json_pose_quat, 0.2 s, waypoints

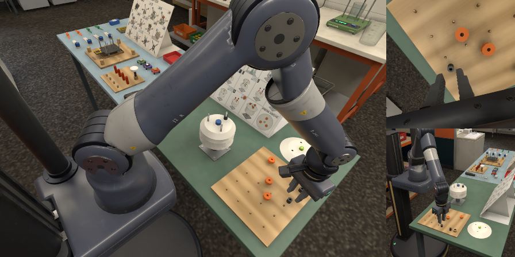R 440 -305 61, -1 1 -100, 26 97 0, 23. Base. Camera 11 -330 644, 45 52 -72, 77 -64 2
{"arm": {"position": [0.440, -0.305, 0.061], "rotation": [0.007, -0.132, -0.991, -0.002], "gripper": 0.023}, "base": [0.000, 0.000, 0.000]}

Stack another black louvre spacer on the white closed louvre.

{"arm": {"position": [0.440, -0.304, 0.061]}}
